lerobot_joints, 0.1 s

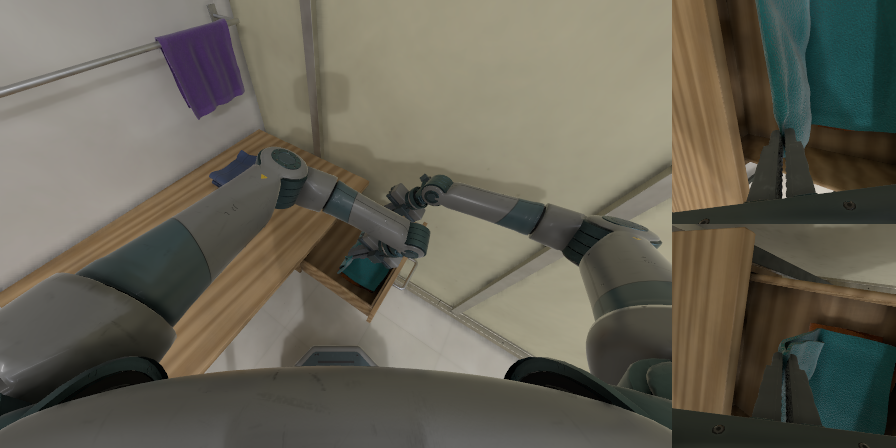R joints 56 45 -80 96 70 -44 -100, 648 -161 806, 30 49 -82, -43 -70 -57, 6. L joints 75 -13 -117 88 67 -100 77, 483 -60 805, 29 49 -82, -43 -70 -57, 5. Torso joints 766. Base. Head 0 54. Camera 129 -2 1480, 58 0 -82, 0 -100 0
{"right_j1.pos": 55.8, "right_j2.pos": 45.4, "right_j3.pos": -79.9, "right_j4.pos": 96.5, "right_j5.pos": 70.2, "right_j6.pos": -43.8, "right_j7.pos": -99.7, "right_grip.pos": 4, "left_j1.pos": 75.4, "left_j2.pos": -12.8, "left_j3.pos": -117.2, "left_j4.pos": 88.0, "left_j5.pos": 67.2, "left_j6.pos": -100.3, "left_j7.pos": 76.8, "left_grip.pos": 4, "t1.pos": 765.5, "forward.pos": 0.0, "left.pos": 0.0, "turn_left.pos": 0.0, "pan.pos": 0.1, "tilt.pos": 54.5}

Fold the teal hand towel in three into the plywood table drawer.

{"right_j1.pos": 54.3, "right_j2.pos": 47.3, "right_j3.pos": -80.0, "right_j4.pos": 96.8, "right_j5.pos": 70.5, "right_j6.pos": -42.0, "right_j7.pos": -101.3, "right_grip.pos": 3, "left_j1.pos": 73.5, "left_j2.pos": -15.1, "left_j3.pos": -117.8, "left_j4.pos": 85.5, "left_j5.pos": 66.6, "left_j6.pos": -100.4, "left_j7.pos": 77.1, "left_grip.pos": 3, "t1.pos": 765.5, "forward.pos": 0.1, "left.pos": 0.1, "turn_left.pos": 0.0, "pan.pos": 0.1, "tilt.pos": 54.4}
